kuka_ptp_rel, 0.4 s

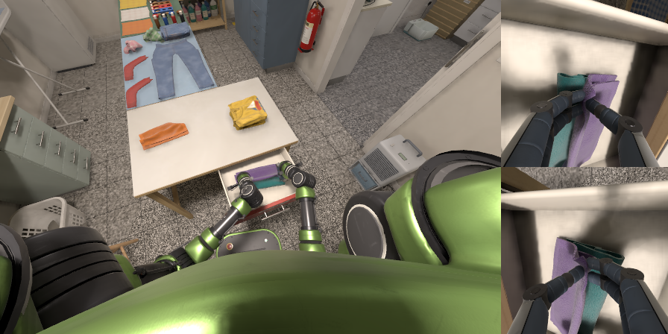R joints 11 -21 112 37 -43 131, 449 -228 768, 30 6 -95, -89 -35 -30, 1, tips 0 -8 142, 12 10 144, -12 10 145. L joints -52 -7 100 -53 -69 -106, 422 -25 768, 30 2 -95, 93 21 30, 0, tips 0 9 145, 12 -7 146, -12 -7 146. Torso joints 613. Base. Head -9 63. Camera 94 -10 1599, 45 -7 -89, -15 -99 0

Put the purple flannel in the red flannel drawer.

R: PTP_REL {A1 1.46, A2 -1.92, A3 -1.32, A4 4.07, A5 2.16, A6 -4.76}
R: GRIP(0.0)
L: PTP_REL {A1 -2.41, A2 -0.80, A3 -2.14, A4 -2.23, A5 -0.06, A6 4.35}
